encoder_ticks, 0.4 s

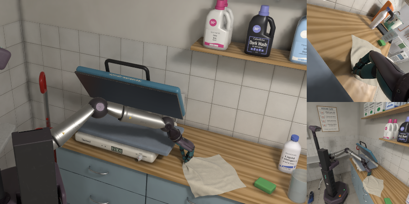R joints 75 67 -35 49 23 36 18, 50 -751 37, 1 -1 -100, -39 -92 0, 0, tips 16 40 126, 22 50 125, 7 49 127, -13 47 122, -28 49 110. Torso joints 679. Camera -1283 39 1134, 82 -36 -45, -38 -92 5
2896,2809,1645,2602,2314,2457,2253,0,16,40,126,22,50,125,7,49,127,-13,47,122,-28,49,110,679

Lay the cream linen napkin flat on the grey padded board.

2887,2746,1660,2706,2332,2397,2239,0,20,77,107,19,34,117,5,37,120,-13,46,122,-28,49,110,679
